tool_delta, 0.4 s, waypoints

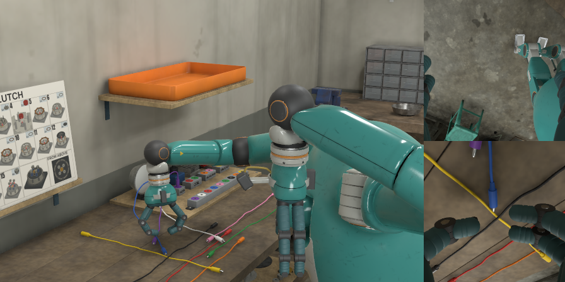R -135 698 1552, 7 99 -15, 95 -2 31, 27, tips 0 -23 129, 12 22 131, -12 21 130. L 122 428 908, 0 100 0, -1 0 100, 126, tips 0 75 145, 12 -74 147, -12 -74 147. Base. Camera 752, 0 26 96, 100 0 0

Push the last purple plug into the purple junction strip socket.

R501501500500500500499t500499500i500500500m500500500 L499502499500500500500 B499500500
